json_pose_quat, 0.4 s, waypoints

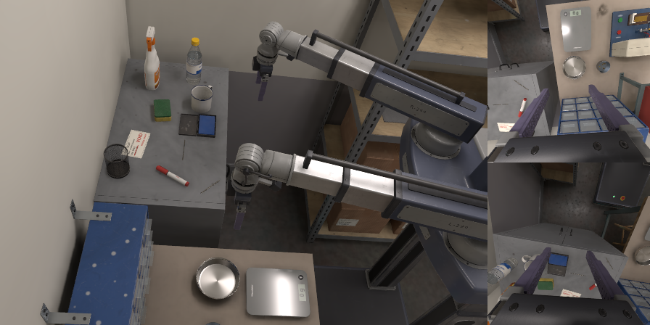R 558 -461 1170, 0 -5 -100, -7 100 -5, 71. L 633 46 1170, 0 0 -100, 0 100 0, 80. Camera 756 697 2229, -10 -61 -78, -99 0 13
{"right": {"position": [0.558, -0.461, 1.170], "rotation": [0.002, 0.037, -0.999, 0.023], "gripper": 0.071}, "left": {"position": [0.633, 0.046, 1.170], "rotation": [0.000, 0.000, -1.000, -0.001], "gripper": 0.080}}

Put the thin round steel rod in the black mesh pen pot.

{"right": {"position": [0.634, -0.425, 1.182], "rotation": [0.045, 0.259, -0.953, 0.152], "gripper": 0.028}, "left": {"position": [0.634, 0.046, 1.170], "rotation": [0.000, 0.000, -1.000, 0.000]}}
